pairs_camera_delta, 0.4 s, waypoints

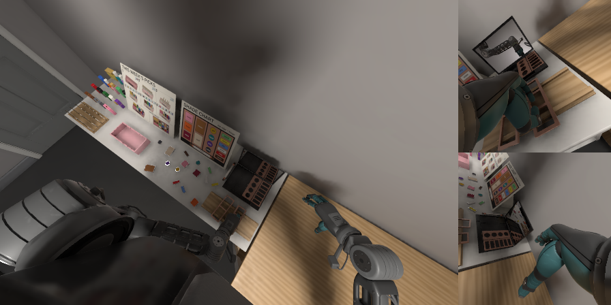R 317 238 587, -1 35 94, -18 -92 35, 96, tips 15 -12 123, 21 106 124, 4 106 125, -13 107 122. L 19 364 790, 1 37 93, -55 78 -31, 4, tips 17 -33 106, 18 -61 108, 6 -44 74, -10 -41 66. Base. Head 35 69. Camera 897, 0 -36 -93

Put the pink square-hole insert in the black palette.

R: position x=+0 y=+0 z=+0 thumb thumb_x=+0 thumb_y=+0 thumb_z=+0 index index_x=+0 index_y=+0 index_z=+0 ring ring_x=+0 ring_y=+0 ring_z=+0 | L: position x=+0 y=+7 z=+17 rotation rx=+0.5 ry=+0.2 rz=+0.5 grip=-1 index index_x=+0 index_y=+0 index_z=+0 middle middle_x=+0 middle_y=+0 middle_z=+0 ring ring_x=+0 ring_y=+0 ring_z=+0 | base forward=+0 left=+0 turn_left=+0.0
